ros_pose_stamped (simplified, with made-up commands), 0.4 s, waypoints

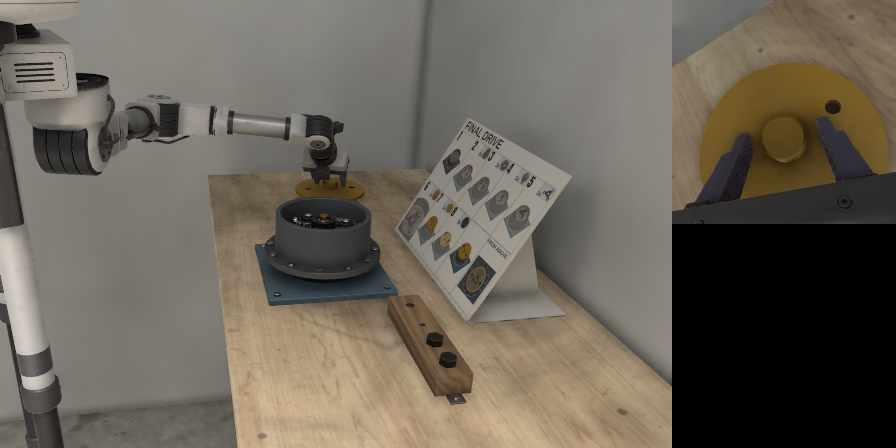R 904 264 37, 46 49 -74, 73 -68 0, 60. Base. Camera 67 -1140 574, 48 79 -37, 86 -51 4
pose: {position: {x: 0.9039, y: 0.2637, z: 0.0372}, orientation: {x: -0.856, y: -0.370, z: -0.331, w: 0.145}}
gripper: {position: 0.0603}
base: {forward: 0.0000, left: 0.0000, turn_left: 0.000}

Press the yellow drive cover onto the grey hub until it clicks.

pose: {position: {x: 0.9039, y: 0.2641, z: 0.0338}, orientation: {x: -0.856, y: -0.370, z: -0.332, w: 0.145}}
gripper: {position: 0.0283}
